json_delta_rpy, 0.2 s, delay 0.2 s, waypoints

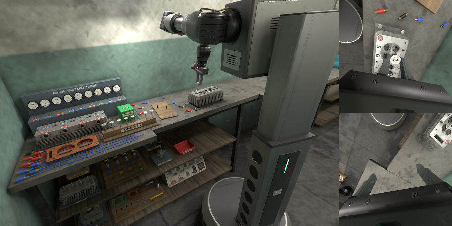R 450 -261 1102, 0 0 -100, 48 88 0, 110. L 487 133 983, 20 6 -98, 95 25 21, 26. Base. Camera -598 596 1341, 87 -19 -45, -24 -97 -6

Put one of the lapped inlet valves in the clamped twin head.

{"right": {"position": {"x": -0.3, "y": 0.3, "z": 0.4}, "rotation": {"roll": -0.2, "pitch": -0.2, "yaw": 0.8}}, "left": {"position": {"x": 5.4, "y": 1.3, "z": -28.3}, "grip": 0.00}, "base": {"forward": 0.4, "left": 0.0, "turn_left": 0.0}}
